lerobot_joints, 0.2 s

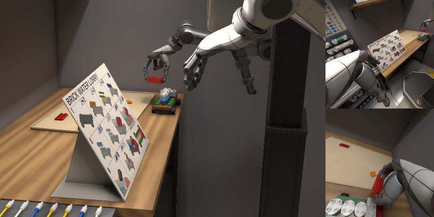R joints -21 33 -2 127 24 -62 32, 425 -394 121, 4 21 -98, 98 -20 0, 57, tips 12 13 134, 26 86 135, 7 87 135, -11 46 60. L joints -56 20 83 136 117 -103 -27, 30 499 345, -7 -33 -94, -98 19 0, 104, tips 9 10 133, 25 -112 135, 6 -113 135, -11 -113 131. Torso joints 874. Base. Camera -87 1430 578, 24 -92 -30, -97 -26 2
{"right_j1.pos": -21.2, "right_j2.pos": 33.2, "right_j3.pos": -2.3, "right_j4.pos": 127.5, "right_j5.pos": 23.8, "right_j6.pos": -61.9, "right_j7.pos": 32.2, "right_grip.pos": 55, "right_thumb_x.pos": 12.4, "right_thumb_y.pos": 13.0, "right_thumb_z.pos": 134.1, "right_index_x.pos": 25.6, "right_index_y.pos": 86.2, "right_index_z.pos": 135.4, "right_middle_x.pos": 6.7, "right_middle_y.pos": 86.6, "right_middle_z.pos": 135.3, "right_ring_x.pos": -10.9, "right_ring_y.pos": 46.2, "right_ring_z.pos": 60.3, "left_j1.pos": -56.4, "left_j2.pos": 19.6, "left_j3.pos": 83.2, "left_j4.pos": 135.6, "left_j5.pos": 117.1, "left_j6.pos": -103.4, "left_j7.pos": -26.9, "left_grip.pos": 100, "left_thumb_x.pos": 8.8, "left_thumb_y.pos": 9.9, "left_thumb_z.pos": 133.1, "left_index_x.pos": 24.9, "left_index_y.pos": -112.5, "left_index_z.pos": 134.8, "left_middle_x.pos": 6.5, "left_middle_y.pos": -112.6, "left_middle_z.pos": 135.3, "left_ring_x.pos": -11.4, "left_ring_y.pos": -113.2, "left_ring_z.pos": 131.3, "t1.pos": 874.0, "forward.pos": 0.0, "left.pos": 0.0, "turn_left.pos": 0.0}

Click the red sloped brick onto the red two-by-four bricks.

{"right_j1.pos": -21.4, "right_j2.pos": 33.6, "right_j3.pos": -2.3, "right_j4.pos": 127.5, "right_j5.pos": 24.2, "right_j6.pos": -61.7, "right_j7.pos": 31.8, "right_grip.pos": 41, "right_thumb_x.pos": 15.4, "right_thumb_y.pos": 53.1, "right_thumb_z.pos": 124.0, "right_index_x.pos": 23.7, "right_index_y.pos": 64.5, "right_index_z.pos": 131.4, "right_middle_x.pos": 6.0, "right_middle_y.pos": 65.8, "right_middle_z.pos": 129.4, "right_ring_x.pos": -10.9, "right_ring_y.pos": 46.0, "right_ring_z.pos": 60.1, "left_j1.pos": -56.3, "left_j2.pos": 19.6, "left_j3.pos": 83.1, "left_j4.pos": 135.5, "left_j5.pos": 117.1, "left_j6.pos": -103.4, "left_j7.pos": -26.9, "left_grip.pos": 100, "left_thumb_x.pos": 8.8, "left_thumb_y.pos": 9.9, "left_thumb_z.pos": 133.1, "left_index_x.pos": 24.9, "left_index_y.pos": -112.5, "left_index_z.pos": 134.8, "left_middle_x.pos": 6.5, "left_middle_y.pos": -112.6, "left_middle_z.pos": 135.3, "left_ring_x.pos": -11.4, "left_ring_y.pos": -113.2, "left_ring_z.pos": 131.3, "t1.pos": 874.0, "forward.pos": 0.1, "left.pos": 0.0, "turn_left.pos": 0.0}
